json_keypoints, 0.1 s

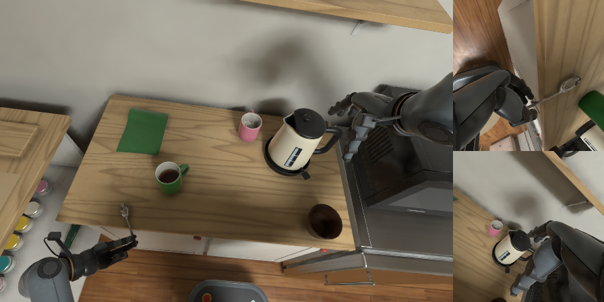R 504 -96 388, 0 0 -100, 100 0 0, 96, tips 17 -13 122, 29 106 123, 6 107 125, -18 107 121. L 302 394 -9, 49 -87 0, -9 -5 100, 21, tips 17 -28 123, 25 -66 124, 6 -65 125, -13 -40 67. Camera 194 178 767, 51 -6 -86, 7 -99 11
{"right": {"points": [504.3, -95.1, 508.2, 446.1, -95.6, 388.3, 562.1, -95.7, 388.2], "thumb": [16.8, -12.7, 121.9], "index": [29.1, 106.0, 123.5], "middle": [5.6, 107.0, 124.6], "ring": [-18.0, 106.8, 121.1]}, "left": {"points": [243.4, 498.6, -9.1, 300.6, 393.2, 11.3, 304.1, 395.1, -29.4], "thumb": [16.7, -28.1, 123.5], "index": [25.2, -65.8, 124.4], "middle": [5.6, -65.0, 124.7], "ring": [-13.1, -40.2, 66.6]}}

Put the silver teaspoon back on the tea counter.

{"right": {"points": [504.3, -95.2, 508.0, 446.3, -95.5, 388.0, 562.3, -95.6, 387.9]}, "left": {"points": [244.3, 497.2, -8.6, 301.8, 391.9, 9.3, 304.8, 393.6, -26.3], "thumb": [16.7, -33.1, 123.5], "index": [25.2, -61.8, 124.4], "middle": [5.6, -60.0, 124.7], "ring": [-13.1, -40.2, 66.7]}}
